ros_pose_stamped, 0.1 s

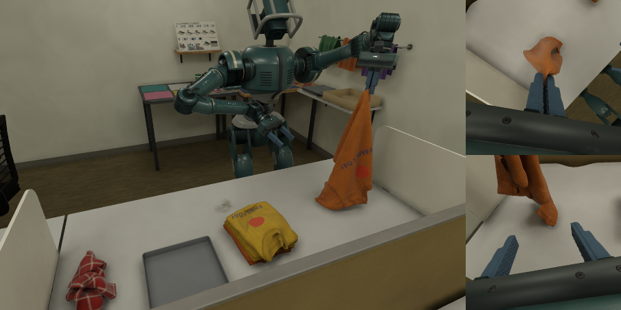R 389 -89 218, 77 42 -48, 48 -88 0, 78. L 598 91 463, 11 -17 -98, -90 -43 -3, 4. Base. Camera 1319 -682 706, -83 32 -46, 36 93 0
right_pose: {position: {x: 0.3890, y: -0.0894, z: 0.2175}, orientation: {x: -0.834, y: -0.212, z: -0.494, w: 0.124}}
right_gripper: {position: 0.0785}
left_pose: {position: {x: 0.5979, y: 0.0912, z: 0.4634}, orientation: {x: 0.839, y: -0.534, z: 0.093, w: 0.042}}
left_gripper: {position: 0.0037}
base: {forward: 0.0000, left: 0.0000, turn_left: 0.000}

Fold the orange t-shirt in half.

right_pose: {position: {x: 0.3903, y: -0.0881, z: 0.2232}, orientation: {x: -0.827, y: -0.210, z: -0.505, w: 0.127}}
left_pose: {position: {x: 0.5980, y: 0.0878, z: 0.4753}, orientation: {x: 0.862, y: -0.493, z: 0.117, w: 0.038}}
left_gripper: {position: 0.0001}
base: {forward: 0.0001, left: 0.0000, turn_left: 0.000}
